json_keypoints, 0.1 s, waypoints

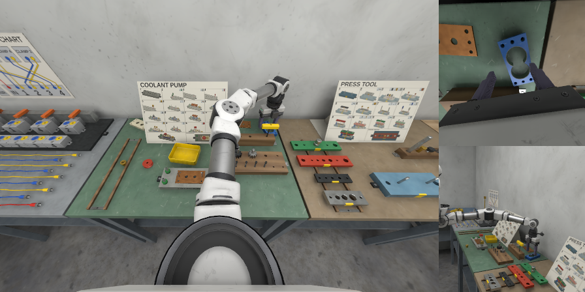R 868 -262 48, 0 -1 -100, 19 -98 1, 72. Base. Head 0 49. Camera 248 1 576, 66 0 -75, 0 -100 0
{"arm": {"points": [867.9, -261.3, 168.0, 859.0, -216.7, 47.8, 876.7, -307.1, 48.2]}, "base": [0.0, 0.0, 0.000], "head": [0.001, 0.850]}

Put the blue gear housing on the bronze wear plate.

{"arm": {"points": [866.3, -278.3, 141.5, 855.8, -234.0, 21.3, 876.8, -323.8, 21.7]}, "base": [0.6, 0.0, 0.000], "head": [-0.002, 0.847]}
